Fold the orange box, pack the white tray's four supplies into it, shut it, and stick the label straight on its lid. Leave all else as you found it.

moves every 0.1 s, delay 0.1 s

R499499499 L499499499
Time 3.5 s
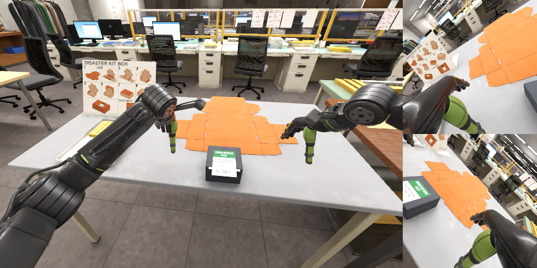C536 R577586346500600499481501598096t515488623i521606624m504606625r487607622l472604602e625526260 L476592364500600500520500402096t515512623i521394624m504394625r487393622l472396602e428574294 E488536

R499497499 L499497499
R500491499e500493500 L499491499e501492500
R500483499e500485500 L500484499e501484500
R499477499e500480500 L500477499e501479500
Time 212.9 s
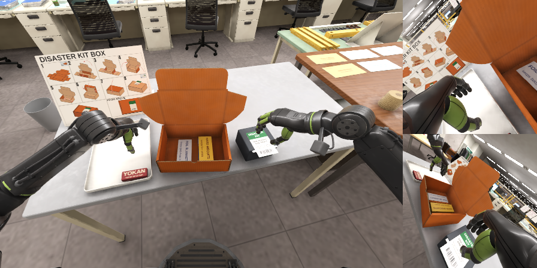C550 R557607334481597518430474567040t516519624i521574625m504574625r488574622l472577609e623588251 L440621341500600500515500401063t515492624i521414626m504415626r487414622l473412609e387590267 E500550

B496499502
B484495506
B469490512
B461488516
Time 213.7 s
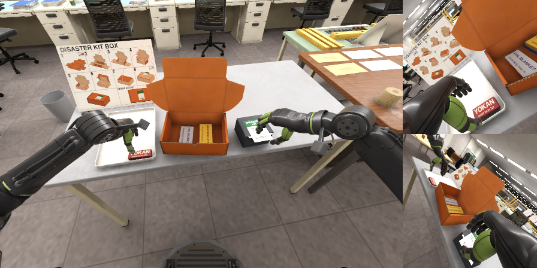C549 R557606335481596519430473567040t516519624i521574625m504574625r488574622l472577609e622588255 L440620342500600501515501401063t515492624i521414626m504415626r487414622l473412609e387590271 E500550

hold
hold
hold
hold
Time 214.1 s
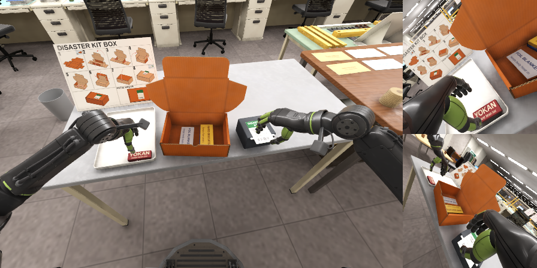C550 R557607334481597518430474567040t516519624i521574625m504574625r488574622l472577609e623588250 L440622340500600500515500401063t515492624i521414626m504415626r487414622l473412609e388590266 E500550

hold
hold
hold
hold
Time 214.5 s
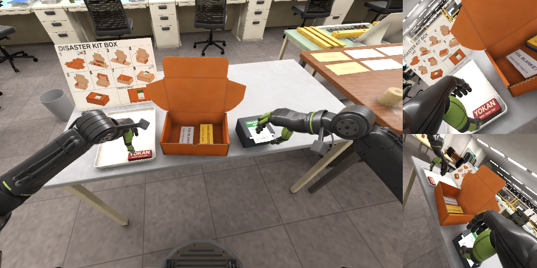C550 R557607334481597518430474567040t516519624i521574625m504574625r488574622l472577609e623588251 L440622341500600500515500401063t515492624i521414626m504415626r487414622l473412609e388590267 E500550

L500500498500514500500t500508500i500492500m500491500r500492500l500493498
L500501496500529500500t500517500i500483500m500482500r500483500l499486495
L500502496501535500500l499488495
L500502497501535499500m500492499
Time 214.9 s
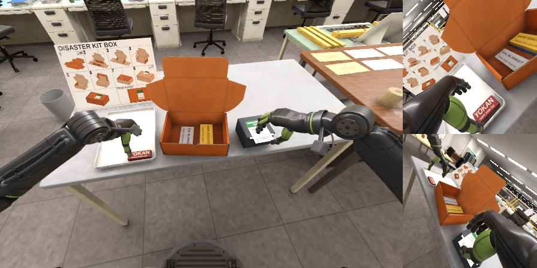C550 R557607334481597518430474567040t516519624i521574625m504574625r488574622l472577609e623588251 L440622340499600500481500402093t515507624i521398626m504399626r487399622l472400605e382585263 E500550

L500502497500535499500
L501502497500535500500
L501502497501535500500
L500502497500535499500
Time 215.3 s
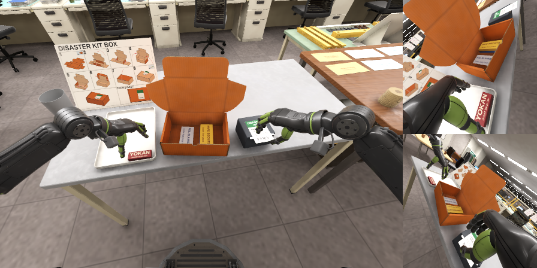C550 R557607334481597518430474567040t516519624i521574625m504574625r488574622l472577609e623588251 L441624339499600500434499425096t515509624i521399626m504397625r487397622l472398604e380581262 E500550

L500501497500535499500
L501501497501535500500
L501502496501535500500
L501502496500532500500
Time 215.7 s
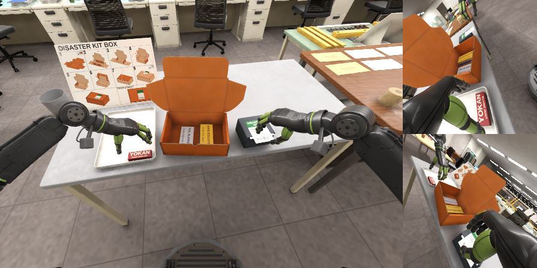C550 R557607334481597518430474567040t516519624i521574625m504574625r488574622l472577609e623588251 L441625338500600500405500468096t515509624i521399626m504397625r487397622l472398604e383582267 E500550

L501501498500520500500
hold
L500499499500501500500
hold
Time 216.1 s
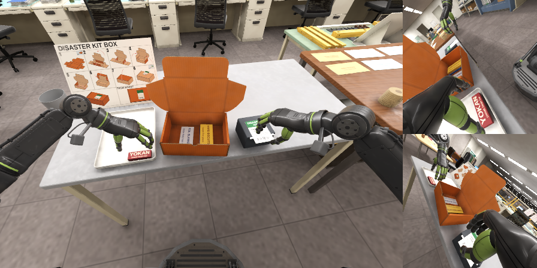C550 R557607334481597518430474567040t516519624i521574625m504574625r488574622l472577609e623588251 L441626337500600500401500485096t515509624i521399626m504397625r487397622l472398604e385583270 E500550

hold
L499518499
L500535498
L500533497
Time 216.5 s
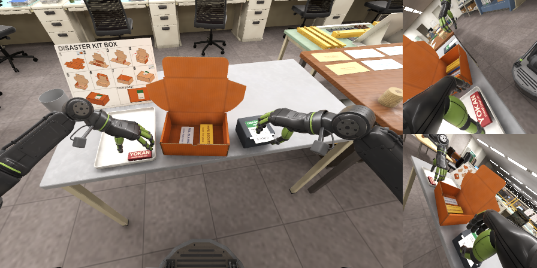C550 R557607334481597518430474567040t516519624i521574625m504574625r488574622l472577609e623588251 L441633337500600500401500485096t515509624i521399626m504397625r487397622l472398604e386586270 E500550

L500521499
L500510499
L500504498
L500500499
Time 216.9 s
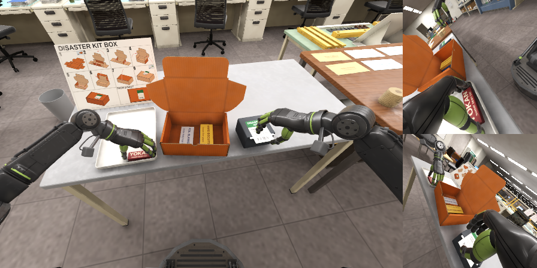C550 R557607334481597518430474567040t516519624i521574625m504574625r488574622l472577609e623588251 L441639337500600500401500485096t515509624i521399626m504398625r487397622l472398604e387588269 E500550

hold
Lt500493500i500502499m500506500r500505500l500504502
Lt500487500i500509499m500512500r500511500l501509504
Lt500488500i500499500m500512500r500511500l501509504
Lt500485503i500502501m500502501r500501500l500501500
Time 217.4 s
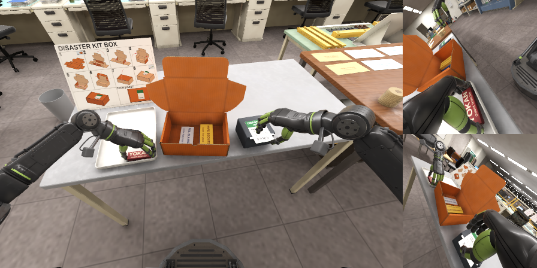C550 R557607334481597518430474567040t516519624i521574625m504574625r488574622l472577609e623588251 L441639337500600500401500485086t515503624i521402626m504403625r487407622l473406607e387588269 E500550

Lt500469502i500513503m500507501r500496500
Lt501455498i499524503m500513500
Lt502457497m500515499r501500500
Lm500516499
L500497499i499525503
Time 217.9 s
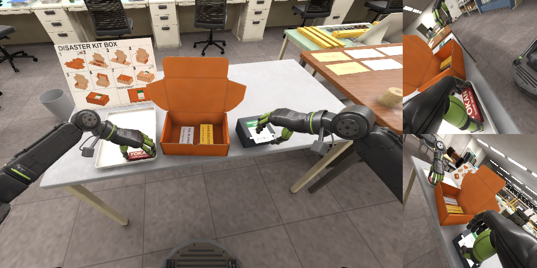C550 R557607334481597518430474567040t516519624i521574625m504574625r488574622l472577609e623588251 L441639337500600500401500485085t515500626i521400626m504401625r487403622l472404606e387588269 E500550

L500488499r500501500
L500476500
L500461499
L502450500500498500500
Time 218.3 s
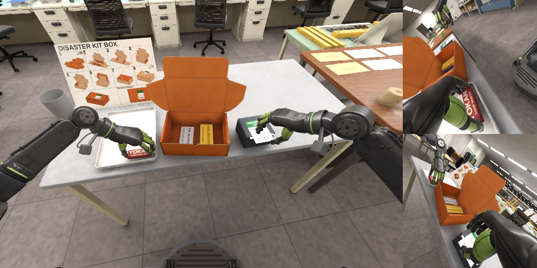C550 R557607334481597518430474567040t516519624i521574625m504574625r488574622l472577609e623588251 L441634337500600500401500485085t515500626i521400626m504401625r487404622l472404606e387586269 E500550

L511451505500490500500
L522461510500481500500
L531477515500474500500
L536490517500470500500
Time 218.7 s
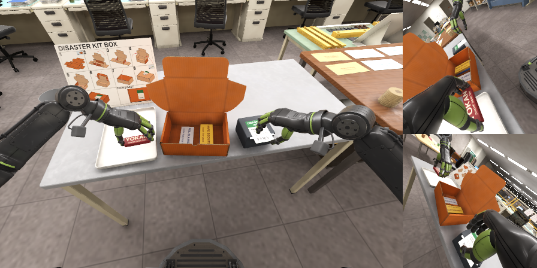C550 R557607334481597518430474567040t516519624i521574625m504574625r488574622l472577609e623588251 L448614341500600500406500466085t515500626i521400626m504401625r487404622l472403606e387581274 E500550

L538496518500468500500
L537497518500467500500
L537499518500467500500
L538501518501468500500
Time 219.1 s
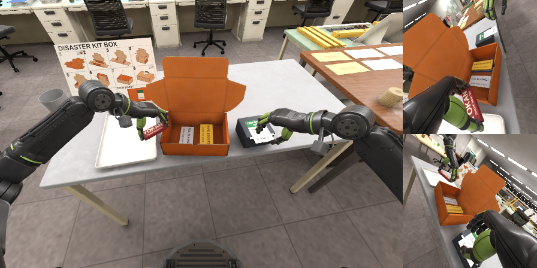C550 R557607334481597518430474567040t516519624i521574625m504574625r488574622l472577609e623588251 L462613348500600499428499431085t515500626i521400626m504401625r487404622l472403606e393583280 E500550

L538501518501468500500
L537502518501468500500
L537502518500468500500
L534502516500470500500
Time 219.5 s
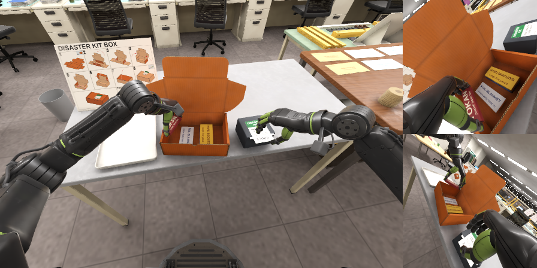C550 R557607334481597518430474567040t516519624i521574625m504574625r488574622l472577609e623588251 L480614357500600500474500403085t515500626i521400626m504401625r487404622l472403606e416589294 E500550

L521501509501481500500t501459497
L507500502e511498505
L499500499500499501500
hold
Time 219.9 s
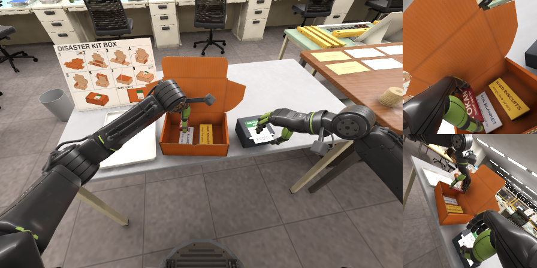C550 R557607334481597518430474567040t516519624i521574625m504574625r488574622l472577609e622588250 L487614360500600500497500400085t515500626i521400626m504401625r487404622l472403606e424589298 E500550

hold
hold
hold
L499518499
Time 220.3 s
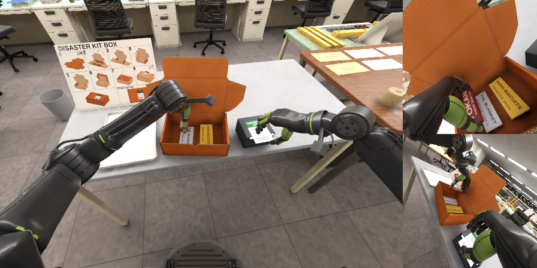C550 R557607334481597518430474567040t516519624i521574625m504574625r488574622l472577609e623588250 L488615360500600500497500400085t515500626i521400626m504401625r487404622l472403606e424589298 E500550

L498537500
L498543499
L499537499
L500527499
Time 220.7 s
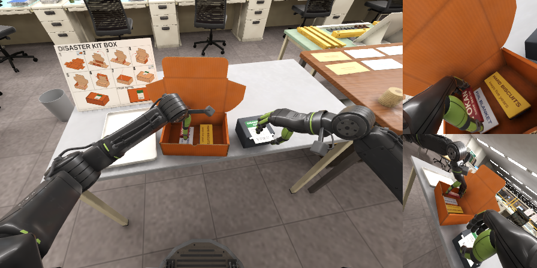C550 R557607334481597518430474567040t516519624i521574625m504574625r488574622l472577609e623588250 L487629360499600500496500400085t515500626i521400626m504401625r487404622l472403606e424596293 E500550

L500516499
L500507499
hold
hold
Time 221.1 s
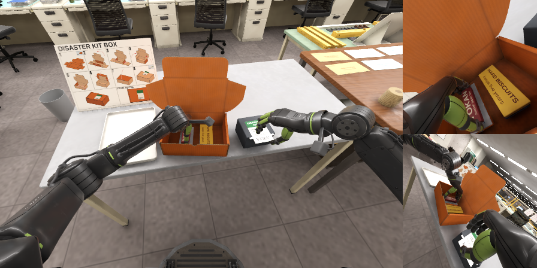C550 R557607334481597518430474567040t516519624i521574625m504574625r488574622l472577609e623588250 L488636360499600500496500400085t515500626i521400626m504401625r487404622l472403606e424598292 E500550

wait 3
L498498499
hold
L498499499
hold
